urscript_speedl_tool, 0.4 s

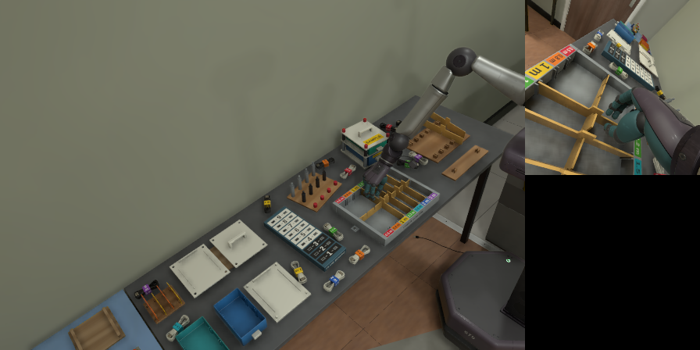R 305 1250 1216, -6 100 -4, -82 -7 -57, 14, tips 15 33 124, 23 61 125, 6 62 125, -10 43 60, -22 40 55. Base. Camera 1298, -8 66 74, 99 12 0

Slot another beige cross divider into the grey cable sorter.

speedl(in_tool([-0.022, -0.080, -0.115, 0.00, 0.00, 0.00]), a=5)
rq_move(218)
set_thumb([0.000, 0.003, 0.002])
set_index([0.000, 0.000, 0.000])
set_middle([0.000, 0.000, 0.000])
set_ring([0.000, -0.006, 0.008])
set_little([-0.001, 0.000, 0.002])
set_base([0.000, 0.000, 0.000])
